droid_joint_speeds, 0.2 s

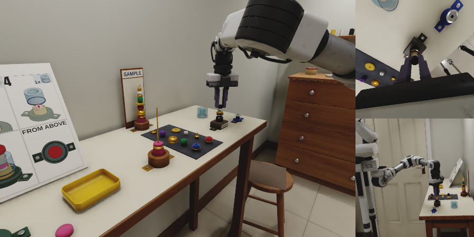R joints -43 108 87 112 72 86 -14, 673 -118 95, 0 0 -100, -82 -57 0, 18. Torso joints 601. Camera 479 622 291, 44 -84 -32, -89 -46 0

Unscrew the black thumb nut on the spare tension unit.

[0.01, -0.02, -0.01, -0.01, 0.01, 0.04, -2.07, 0.89, 0.000]
